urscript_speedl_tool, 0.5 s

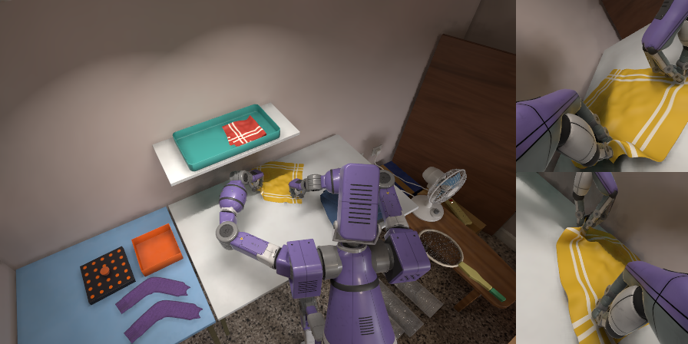R 145 1311 1018, -1 100 1, -61 -1 79, 0, tips 13 48 121, 21 50 125, 3 48 124, -12 47 121. L -37 1278 1065, 8 99 12, -57 14 -81, 0, tips 16 -39 125, 22 -52 126, 9 -52 126, -13 -47 122. Base. Camera 1329, -3 74 67, 100 3 0

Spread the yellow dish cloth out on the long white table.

speedl(in_tool([0.000, 0.001, -0.020, 0.00, 0.00, 0.00]), a=5) # right
rq_move(255) # right
set_thumb([-0.011, -0.062, 0.034]) # right
set_index([0.006, 0.041, 0.023]) # right
set_middle([-0.003, 0.022, 0.013]) # right
set_ring([0.000, 0.009, 0.000]) # right
speedl(in_tool([0.000, 0.000, 0.000, 0.00, 0.00, 0.00]), a=5) # left
rq_move(255) # left
set_thumb([0.000, 0.000, 0.000]) # left
set_index([0.000, 0.000, 0.000]) # left
set_middle([0.000, 0.000, 0.000]) # left
set_ring([0.000, 0.000, 0.000]) # left
set_base([0.000, 0.000, 0.000])
